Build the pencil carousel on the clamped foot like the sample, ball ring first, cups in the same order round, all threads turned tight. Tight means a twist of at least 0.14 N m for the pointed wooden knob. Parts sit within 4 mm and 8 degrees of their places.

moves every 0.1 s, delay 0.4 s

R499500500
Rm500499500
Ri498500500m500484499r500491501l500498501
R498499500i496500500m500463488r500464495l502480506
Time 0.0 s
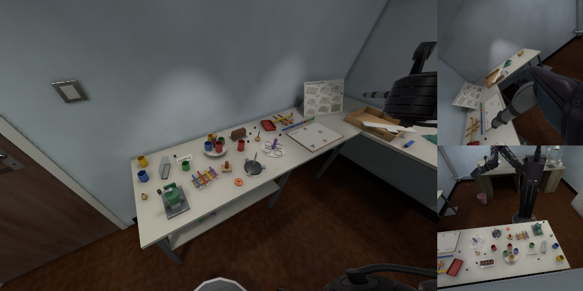C543 R608542340518537591597511477081t513490603i518589604m503590605r489590602l476588586e594505245 E488542

Ri496500500m501453468r502446473l505455497
Ri497500500m502464463r502456456l506448473
Rm501484473l504467460
Rm501496488l501489468
Rm500499494l500500488
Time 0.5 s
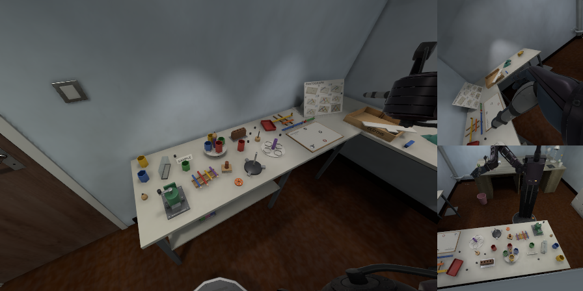C543 R608542340518537591597511477073t513490603i515589604m503562599r489566601l477576590e594505245 E488542

Rm500500496r500501496l500501496
Rm500500497r500501496 E490500
Rr500500498l501500498 E467500
Rr500500499 E442500
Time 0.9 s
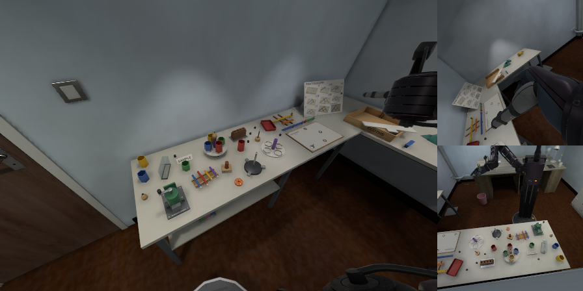C543 R608542340518538591597511477061t513489603i513589604m505537566r491533560l482532553e594505245 E488542

E429500
E439500
hold
hold
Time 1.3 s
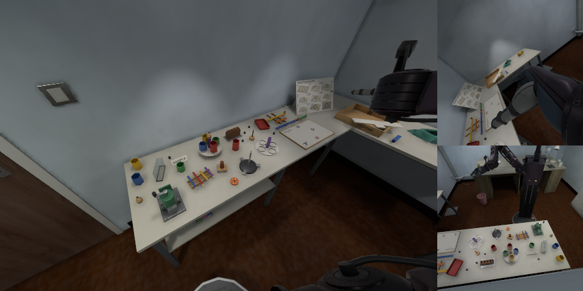C543 R599542347511537592598511484061t513489603i513589604m505537562r491533556l482533550e593505252 E484542

hold
hold
hold
hold
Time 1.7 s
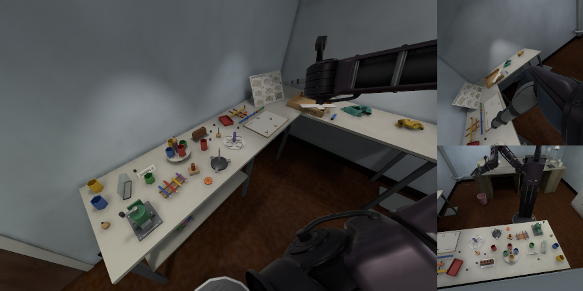C543 R569542367490537592599511507061t513489603i513589604m505537562r491533556l482532550e585505273 E471542

hold
R498500500
R497505500499500503500
R493514502497499508500
R487524503494498515500e505510508
R480533504492497522500e506512511
R472540503490497529500e508518514
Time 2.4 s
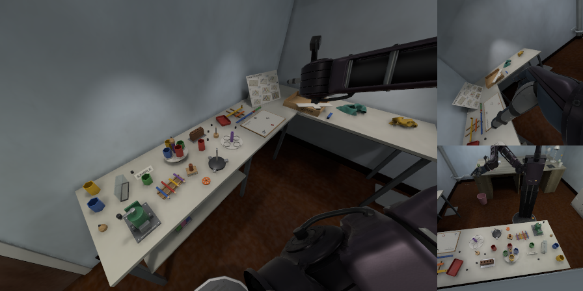C543 R567542369488537592599511509061t513489603i513589604m505537562r491533556l482532550e584505275 E469542

R464546501488498536500e510524517
R455548499485499542500e511529519
R447546497483500548500e511533521
R440540494481502554500e510538521
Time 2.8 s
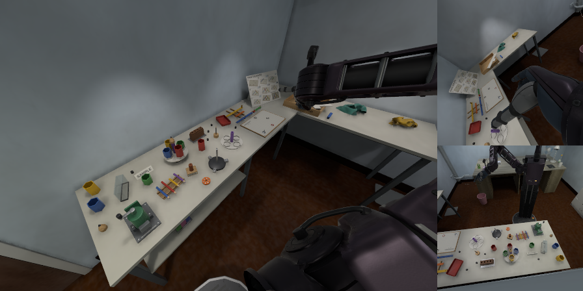C543 R560553370475541588593537509061t513489603i513589604m505537562r491533556l482532550e586509278 E469542

R436531493479506558500e509544521
R435520494477510562500e508549520
R439509497474514565500e505551518
R447500503470518568500e502555516
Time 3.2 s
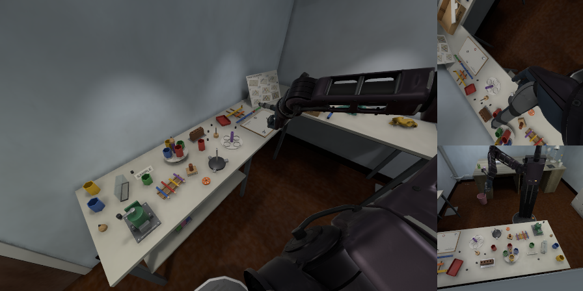C543 R540573369449535579551586495061t513489603i513589604m505537562r491533556l482532550e590520286 E469542

R459495511467522567500e499560513
R473495519463526566500
R487502525460528564500
R499513529457530561500
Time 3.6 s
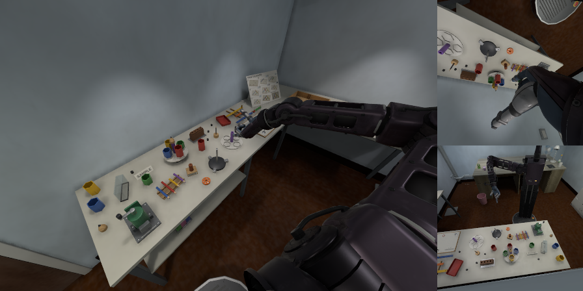C543 R514579368442511581462584462061t513489603i513589604m505537562r491533556l482532550e593539294 E469542

R508528529454531557500
R513544525452531553500e483559494
R514558517452530548500e481556491
R510568506451528543500e480551488
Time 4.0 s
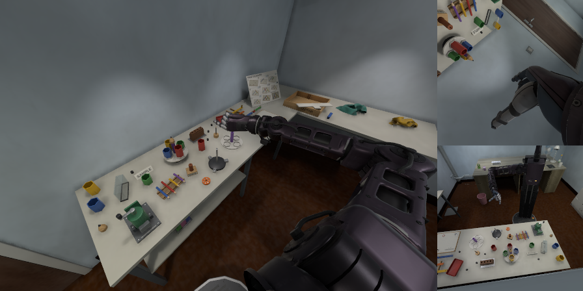C543 R506579377467516593406493467061t513489603i513589604m505537562r491533556l482532550e592563299 E469542

R504572495452525538500e479545487
R498572485453522533500e479540485
R492568477456519529500e480534485
R488560472460515525500e482528486
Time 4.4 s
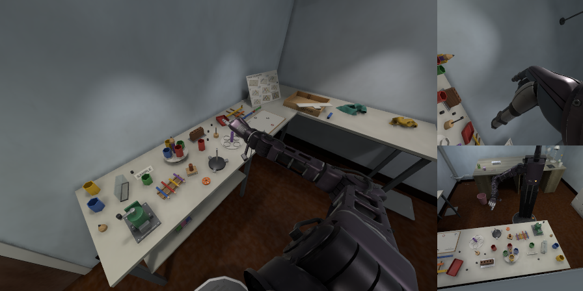C543 R512601385478560577439430537061t513489603i513589604m505537562r491533556l482532550e585587297 E469542

R485550471466512520500e484523487
R485539472471509515500e486518489
R486528476477507512500e489513492
R490519482484504509500e493509494
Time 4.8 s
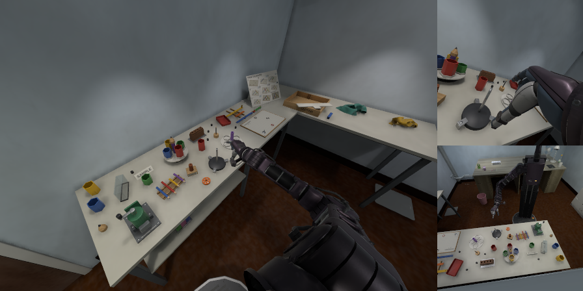C543 R510631377460584536489457589061t513489603i513589604m505537562r491533556l482532550e576604291 E469542

R494511489491502505500
R497504495496501501500
hold
hold
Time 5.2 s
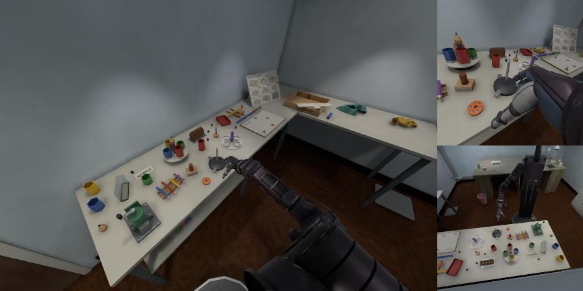C543 R504647366444582508506494600061t513489603i513589604m505537562r491533556l482532550e570613286 E469542

hold
hold
hold
R499499499
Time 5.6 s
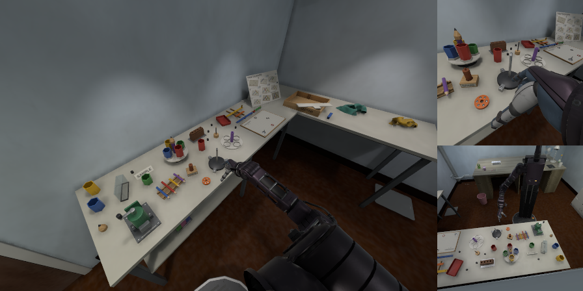C543 R503648364442582504508500600061t513489603i513589604m505537562r491533556l482532550e569614285 E469542

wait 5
R493507501t500512501i500489501
R485515503
R478523506t500507501i500493501
R472530507t500504500i500497500
R470533507t500506501i500492501r500500499
R471532506t500502500i500498500
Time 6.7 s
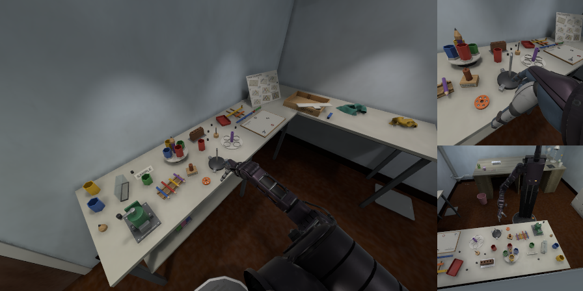C543 R502649364442582504508500600057t513492604i513586605m505537562r491533556l482532550e568615286 E469542

R476528504t500509500i500491500m500500499l500501499
R480524502t500498499i500503499m500499500l500501500
R485519501m500499500
R488516500m500500501l500500501
